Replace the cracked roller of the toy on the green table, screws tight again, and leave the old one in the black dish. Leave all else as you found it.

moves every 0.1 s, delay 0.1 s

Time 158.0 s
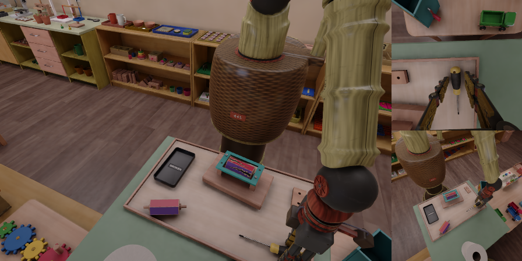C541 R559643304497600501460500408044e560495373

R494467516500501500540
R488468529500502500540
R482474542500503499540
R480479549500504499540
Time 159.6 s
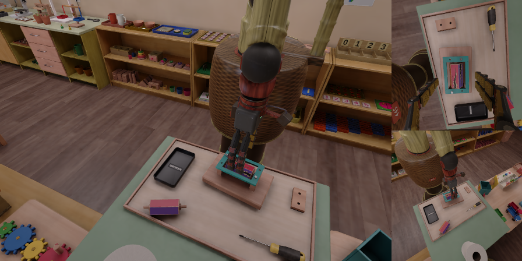C541 R536618360501600499447500415098e549460414

hold
hold
hold
hold
R499505501
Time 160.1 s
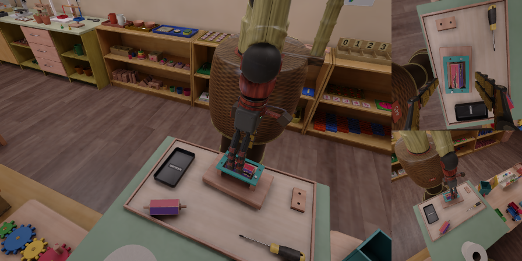C541 R536618360501600500447500415098e549460414

R499512502
R500519502
R500520502500500501500
R500516502
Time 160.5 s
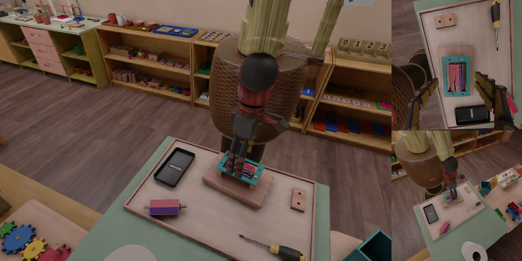C541 R536624360501600500447501415098e548463411

R500510501
R500504502
hold
hold
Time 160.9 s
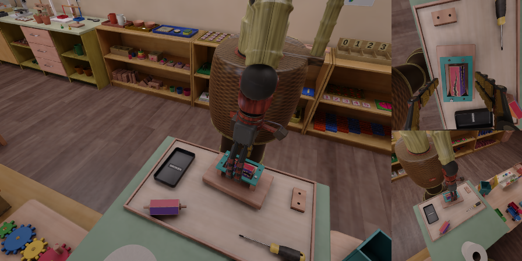C541 R536629360500600500447500415098e548467408

R499498501499500500474
hold
hold
hold
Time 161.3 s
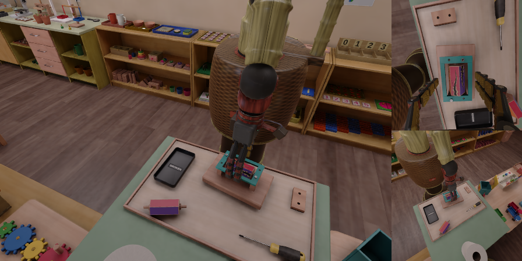C541 R536628360500600500447500415098e548467408

hold
R500499501
hold
hold
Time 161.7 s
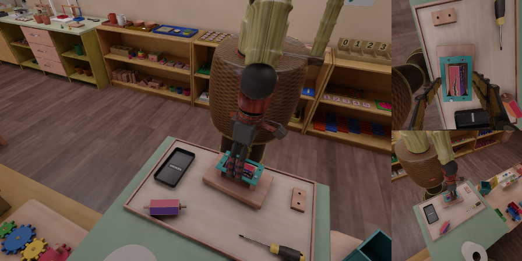C541 R536628360500600500447500415082e548467408

hold
hold
R500499501
hold
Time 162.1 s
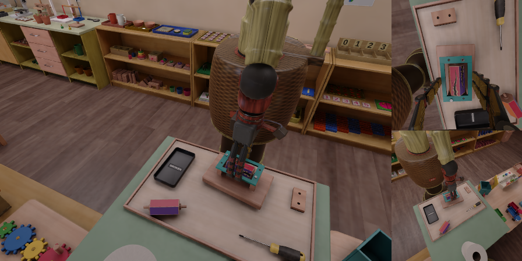C541 R536628360500600500447500415081e548467408

hold
R500498501
R500496501
R500493501
R500492501
R500494501
hold
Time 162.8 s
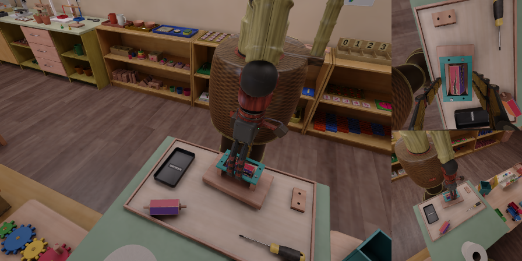C541 R536627360500600499447499415081e548465409

hold
hold
hold
R499488501
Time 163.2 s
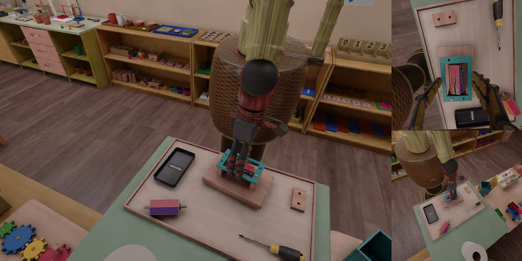C541 R536626360500600500447500415081e548465409

R497479498
R488479485500499500500
R478488471501497500500
R470497460501496500500
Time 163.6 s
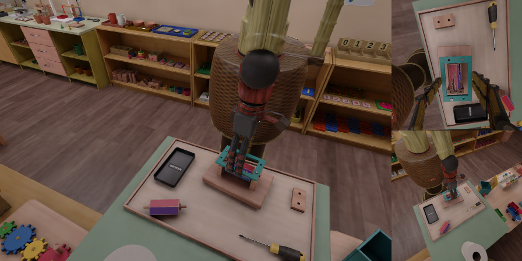C541 R534620358500600499448499415081e548462411

R468504457500496500500
R472515462499497500500
R477526470499497501500
R482536477
